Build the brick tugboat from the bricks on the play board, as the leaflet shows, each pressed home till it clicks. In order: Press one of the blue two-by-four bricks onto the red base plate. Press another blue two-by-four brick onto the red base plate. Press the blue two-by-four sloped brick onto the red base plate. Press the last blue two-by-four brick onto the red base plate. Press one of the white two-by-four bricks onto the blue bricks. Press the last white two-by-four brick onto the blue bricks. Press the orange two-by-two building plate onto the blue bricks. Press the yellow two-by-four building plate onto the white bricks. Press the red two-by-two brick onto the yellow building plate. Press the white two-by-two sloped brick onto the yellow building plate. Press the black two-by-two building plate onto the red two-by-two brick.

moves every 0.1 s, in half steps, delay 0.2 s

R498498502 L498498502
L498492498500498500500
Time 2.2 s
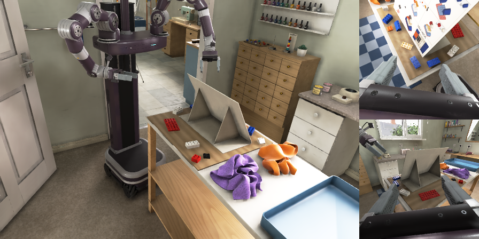C529 R444626589599507485487479403094e374562567 L555628639502573432401510508094e523525687

L497484495498494500500
L493468485498490502500
L489450474496484503500
L486430462495480503500
L483418455495476503500
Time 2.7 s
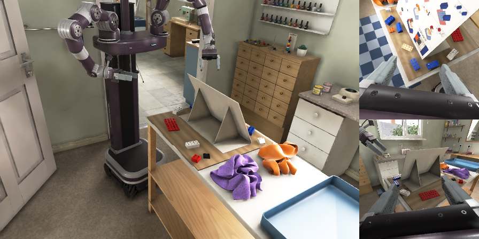C529 R444625589599507485487479403094e374562567 L554623637505572431400509502094e520522686

L482408451495474503500
L482406451493472504500
L482406451493472505500
L482408451493474504500
L484408450493474504500
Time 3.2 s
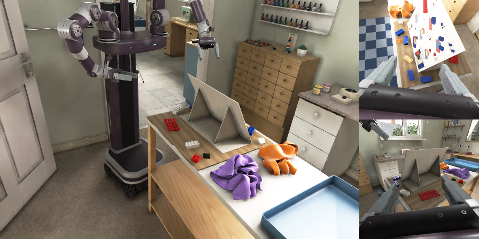C529 R443626589599507485487479403094e374562567 L550601624520569430403506478094e504507683

L484406450492474502500
L483414455494474501500
L484426462494478501500
L491444473494484501500
L495462483496488501500
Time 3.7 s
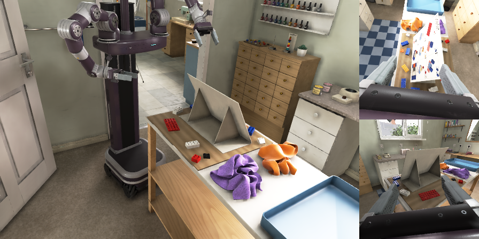C529 R443626589599507485487479403094e374562567 L545578611535566433411502455094e488496685

L498480492
L500492498498498500500
hold
L500498502500500500500
hold
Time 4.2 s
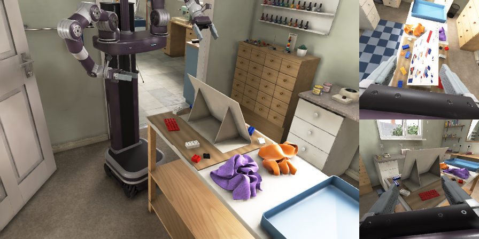C529 R443626589599507485487479403094e374562567 L544571607540564434414500448094e483493686

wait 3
L501498504
L503498505
hold
hold
R500496502 L501500504500500500460
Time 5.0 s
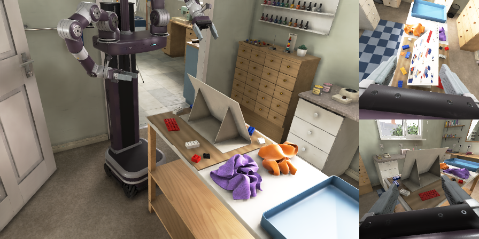C529 R443626589599507485487479403094e374562567 L544571608540564434414500448094e484492686

R500486500 L501508506500500500460
R497472496 L504520509500500500469
R495450495 L509538516500498500500e511522496
R494430491e496462501 L513556524e515530493
R494420489e494468491 L516572529500496500500e522536489
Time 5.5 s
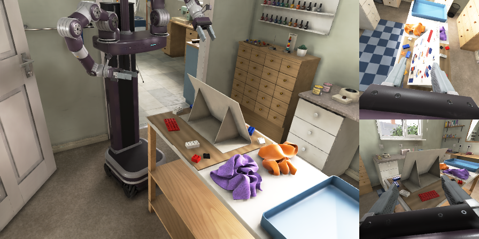C529 R443623588599507485487479403094e374558567 L545573608539565435414500448050e484494685

R494420489 L516580529e531538484
R494436491 L516574527e537530480
R497458495 L516566527500498500500e537526480
R500478500 L513548522
L507530515500498500500
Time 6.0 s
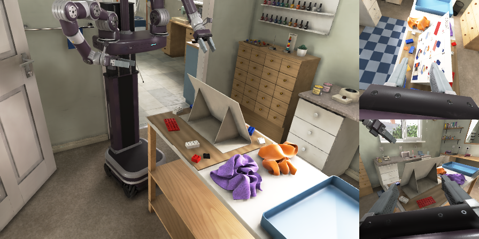C529 R441605585599508485487479403094e372539566 L549591614541565435415500447049e491502682

L502512508
hold
R498498502
hold
hold
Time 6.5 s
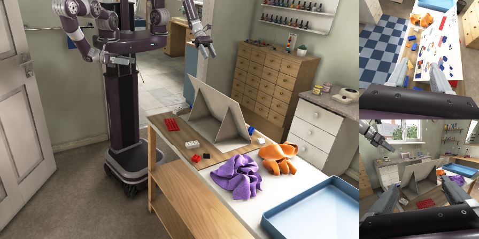C529 R441603585599507485487479403094e373537566 L550599617541565436416500446049e495506680

hold
hold
R501496504
hold
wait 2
R500502502 L500502502
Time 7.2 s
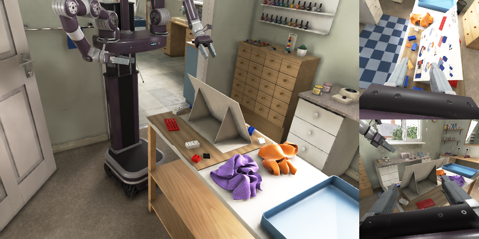C529 R441602585599507485487479403094e373537566 L550599617541565436416500446049e495506680

R500512502e500514500 L500512502e500514500
R498524502e498526500 L500524502e498528500
R498536502e498538500 L501536504e500538500
R500546502e500550498 L500546502e504546497
R500552502e500554498 L500554502e504552497
R500548502e500550500 L500548502e500550500
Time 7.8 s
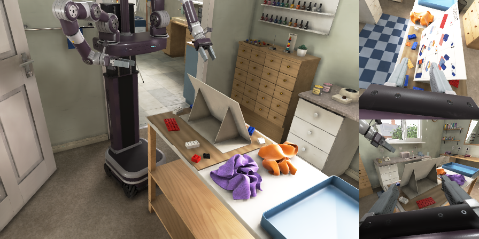C529 R441607585599507485487479403094e372542566 L551603617541565436416500446049e495511680

R500546502e500548500 L499546504e500548500
R501544504e500546500 L499544504e500546500
R501544504e500546500 L500546502e502546498
R500542502e500544500 L500542502e500544500
R500542502e500542500 L500542502e498544500
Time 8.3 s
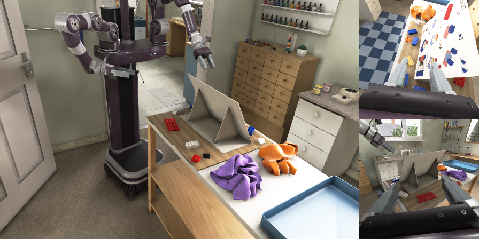C529 R441621585599507485487479403094e372555566 L551617617541565436416500446049e495524679

R498542502e500544500 L500542502e500544500
R498542502e498542500 L498542502e500544500
R500542502e500542500 L498542502e500542500
R500538502e502540502 L500540502e498542500
R500530502e501530504 L500530502e496536503
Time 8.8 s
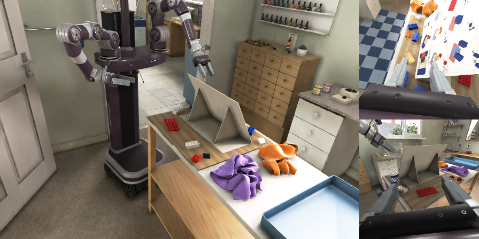C529 R441632585599507485487479403094e372567566 L551629617541565436416500446049e496535679

R500518502e501518504 L501518504e495524503
Le496512503
L500500502
hold
hold
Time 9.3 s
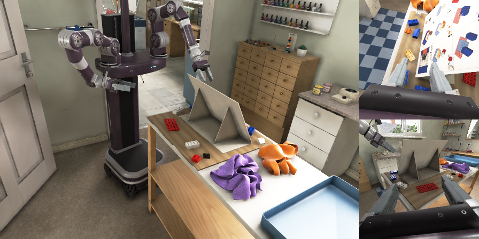C529 R441639585599507485487479403094e373573566 L551635617541565436416500446049e495543680

hold
L503510505e509504494
Re500502500 L506524511498498500500e522508487
L510546518e532524485
L515564525500498498500e540540486
Re500498500 L520582529500496498500e541560490
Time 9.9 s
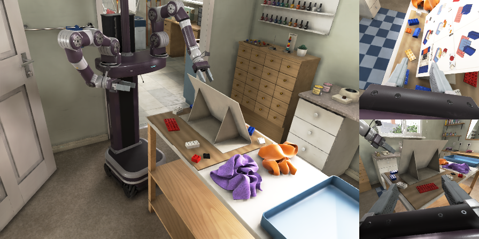C529 R441639585599507485487479403094e373573566 L551638618542564436416500445049e497544679

Re499500496 L520592531e543572489
Re499502494 L519588525500496500500e541572492
L516574517
L510556510
L507536505
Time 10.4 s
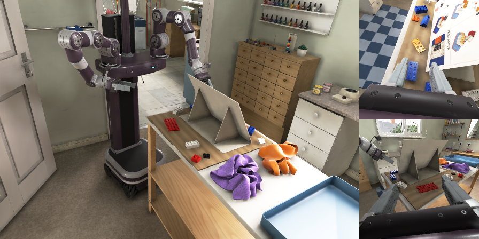C529 R442639585599507485487479403094e373573566 L556659624543564437418500443049e508559676

L503516504
hold
hold
hold
hold
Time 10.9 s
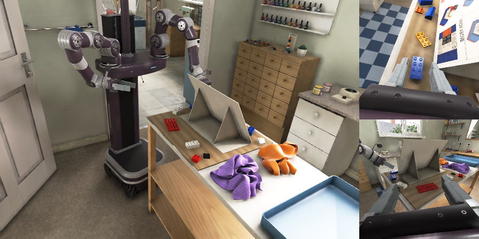C529 R442639585599507485487479403094e372574566 L558667625544564437418500443049e512566674

hold
hold
L500498500
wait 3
L502508498498498500500
L505520495
L508534490
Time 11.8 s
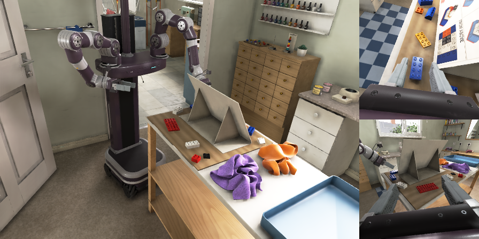C529 R442639585599507485487479403094e372574566 L558667625544564437418500443049e512566674

L512542487
L510540488
L506532491
L503520495
L502512500
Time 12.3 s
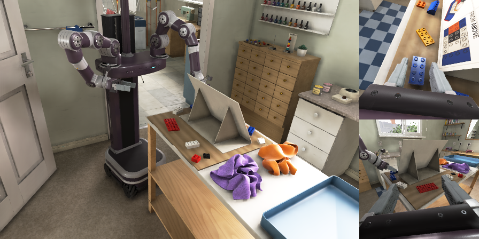C529 R442639585599507485487479403094e372574566 L561677621544564437418499442049e515575671

hold
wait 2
L498498502500500500460
L500500502500500500460
L500500502500500500460
hold
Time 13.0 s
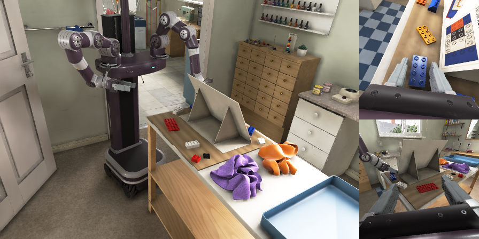C529 R442639585599507485487479403094e373574566 L561679621544564437418500442049e516578670

hold
L498498502500500500469
hold
hold
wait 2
L500492502
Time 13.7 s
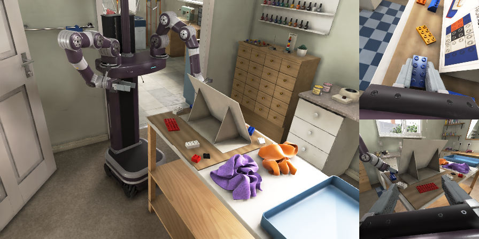C529 R442639585599507485487479403094e372574566 L561680621544564437418500442031e516578670

L500482502
L497468505
L494456509500504500500
L486452521500508500500
L478454535500514500500
L468466553500520500500
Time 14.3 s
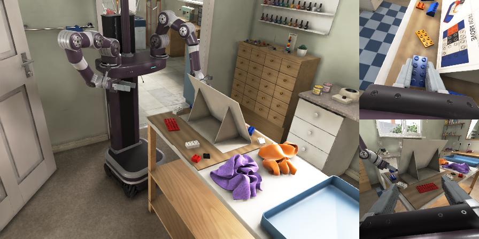C529 R442639585599507485487479403094e372574566 L561674621544564437418500443031e515572671

L460480567500524500500
L456494568498522500500
L459500559498520502500
L468502545500516502500
L482502530500512500500
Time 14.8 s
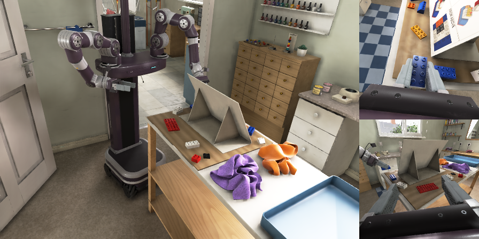C529 R442639585599507485487479403094e373574566 L552666635534564431410501457031e514564683

L491500514
hold
hold
L498500502
hold
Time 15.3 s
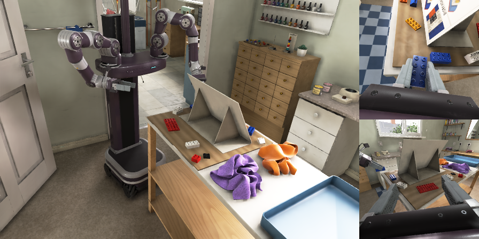C529 R442639585599507485487479403094e372574566 L547667642527564428406500465031e516563688

B501495501
B502487502
B504478504
B505469506
B507460508
B508453510
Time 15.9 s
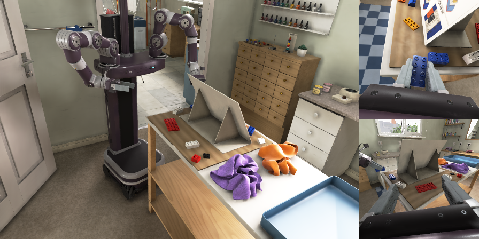C529 R440639582599507486488479403094e370574562 L545667639527564428407500464031e513563685

B509447511
B510441512
B512436512
B513431513
B512429514
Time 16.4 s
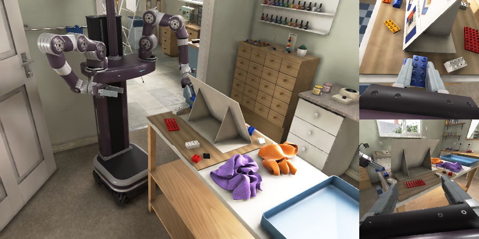C529 R427639562599507489491479403094e358574540 L530667623530564429408500461031e496563668

B512428515
B513429514
B513430514
B512433513
B511437512
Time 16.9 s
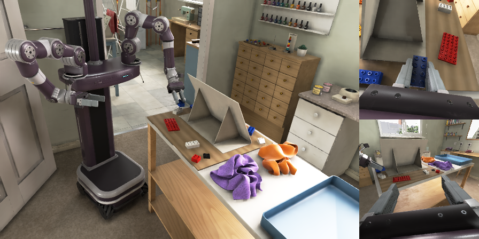C529 R409639532600507494496479402094e343574507 L510667599534564431410500456031e474563642

B510443511
B509449510
B508455509
B506463508
B504472506
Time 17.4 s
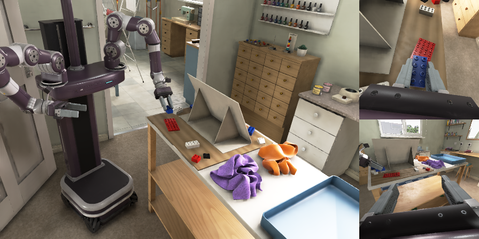C529 R396639506600507499500479402094e331574478 L493667577537564433412500452031e456563618

B503481504
B502491502
R501498506 B506497500
B518497500
B533494500
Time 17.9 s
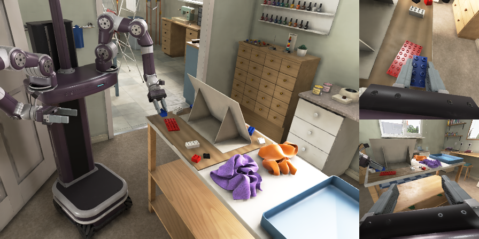C529 R391639495600507501502479402094e326574466 L487667568538564433413501451031e449564609

B546491500
B554489500
B557489501
B553490501
B544492500
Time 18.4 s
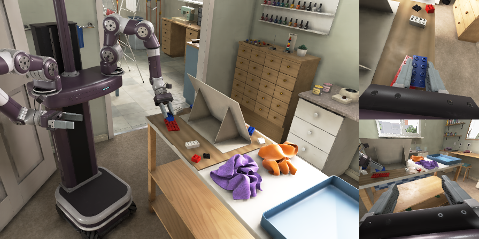C529 R403639481600507501502479402094e338574451 L499667554538564433413500451031e460564594

B531494500
B515497500
hold
hold
hold
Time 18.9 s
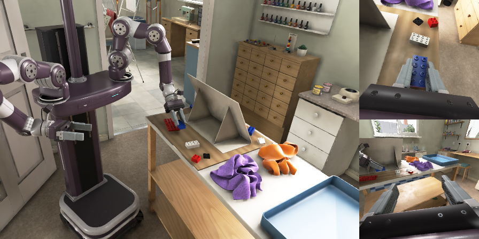C529 R416639465600507501502479402094e350574436 L512667538538564433413500451031e473563579

hold
hold
hold
hold
hold
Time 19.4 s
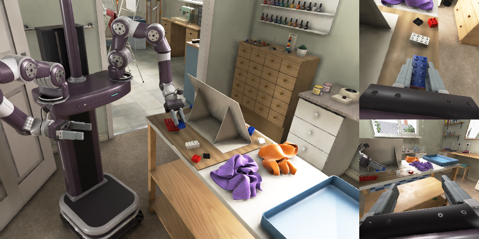C529 R416639466600507501502479402094e350574436 L511667538538564433413500451031e473563579

hold
hold
L494500509500502500500
L485500519500506500500
L475500536500512500500
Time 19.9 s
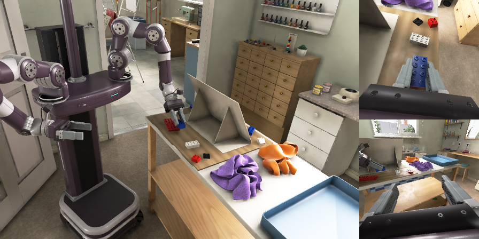C529 R416639466600507501502479402094e350574436 L511667538538564433413500451031e473563579

L465502550500518500500
L454506564500522502500
L451512569500524502500
L456518564500522500500
L463524548500516502500
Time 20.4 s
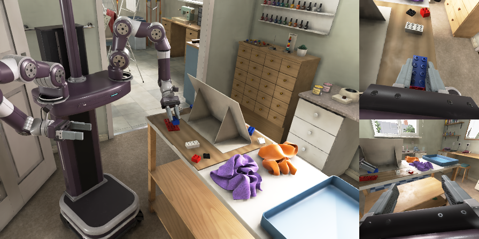C529 R415639466600507501502479402094e350574436 L503668550528564429407500463031e473563589

L476524531500510502500
L487520517500506500500
L495510507500504500500
hold
hold
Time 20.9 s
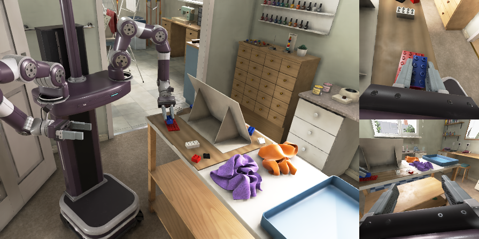C529 R416639466600507501502479402094e350574436 L496673560520564426404500474031e475568600

hold
L500506500
L500512502502498502500
L500516502
L500514502
L500512500
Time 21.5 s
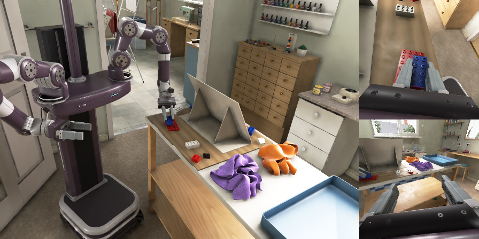C529 R415639466600507501502479402094e350574436 L496675560520564426404500474031e476570600

L500508500
hold
L501500504
L499500504
hold
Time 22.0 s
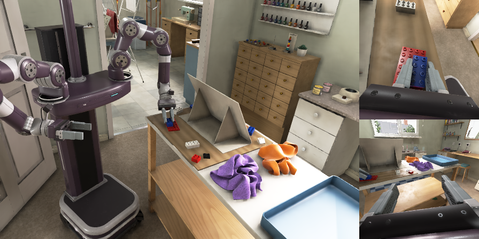C529 R415639466600507501502479402094e350574436 L496678560520565427404499473031e476572600

L496500501
hold
L498500498
L500502500
L500506500
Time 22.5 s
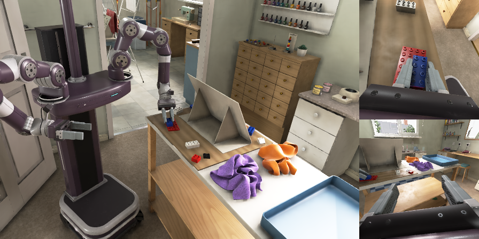C529 R416639466600507501502479402094e350574436 L496678560520565427404500473031e476572601

L500512500
L500514500502500500500
L500518500504500501500
L500520500
hold
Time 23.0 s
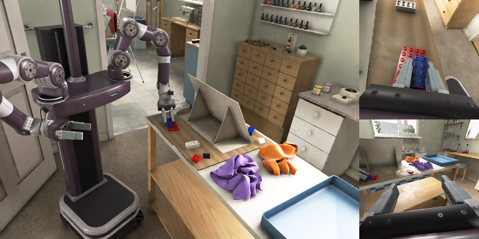C529 R415639466600507501502479402094e350574436 L496678560521564426404500473031e477573601

L500518500
hold
hold
L500508500502500502500
L500502500502500500500
L500500500500500500500
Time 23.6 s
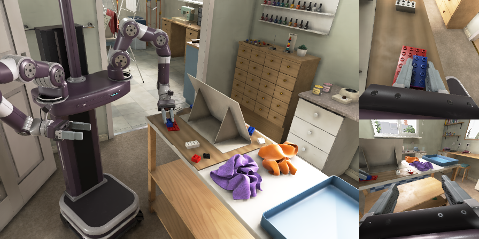C529 R415639466600507501502479402094e350574436 L496679560521564426404500473031e477574601

L500500500500500500510
L500500500500500500509
hold
hold
L500498502
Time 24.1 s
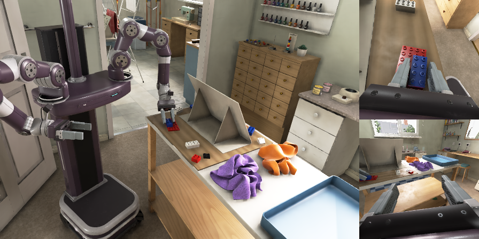C529 R415639466600507501502479402094e350574436 L496679560521564426404500473040e476574601

L499492504
L497482507
L500464510500498500500
L503446514500496500540
L507428513500494500500
L513412512500494500500
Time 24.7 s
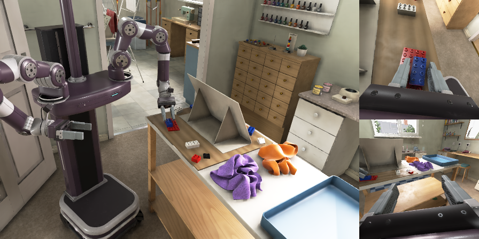C529 R416639466600507501502479402094e350574436 L496673562522565427404501472040e475570601

L520402508500492500500
L525400503498492500500
L531398500498492500500
L532396498496492499500
Re500500502 L532398498496490499500e459432480
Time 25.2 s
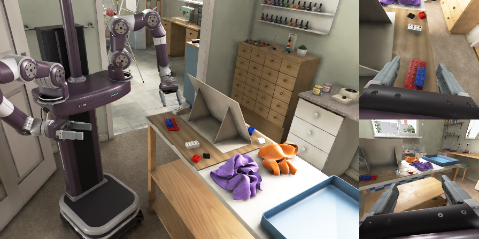C529 R415639466600507501502479402094e350574436 L500650564527565429406501465080e465550598

L533398500496490501500
L537400503498490500500
L540402506498490498500
L545406511500488500500
L549414521502486502500
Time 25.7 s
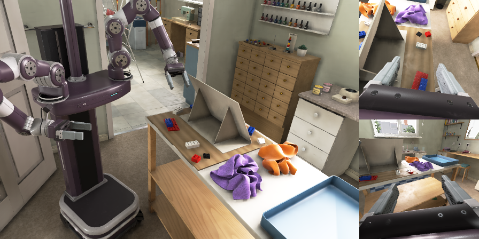C529 R415639466600507501502479402094e350574436 L509624564534564431410501456080e453532592

L550430527502486502500
L547448531502486502500
L538468527502488502500
L527482521502492502500
L513492512
